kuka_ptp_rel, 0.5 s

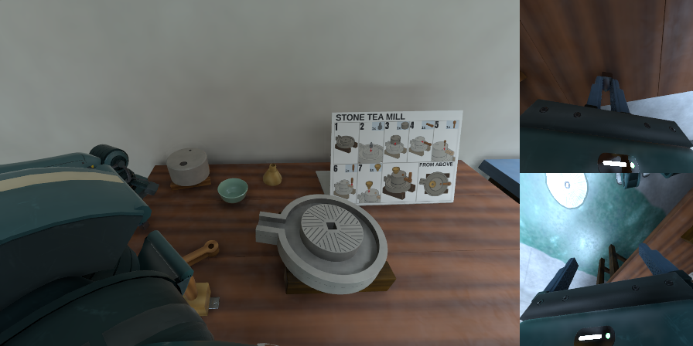R joints -7 109 26 121 -64 95 -142, 328 -351 310, 0 0 -100, 0 100 0, 110. L joints 97 123 -116 104 -99 71 -89, 171 598 42, 2 0 -100, -95 -30 -1, 15. Torso joints 400. Base. Head 42 38. Camera 93 58 540, 58 53 -62, 68 -74 0

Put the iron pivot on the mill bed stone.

R: PTP_REL {A1 0.10, A2 -0.17, A3 -0.06, A4 0.00, A5 -0.09, A6 0.10, A7 -0.05}
L: PTP_REL {A1 -1.11, A2 0.60, A3 3.38, A4 2.29, A5 0.53, A6 2.47, A7 0.47}
L: GRIP(0.0)
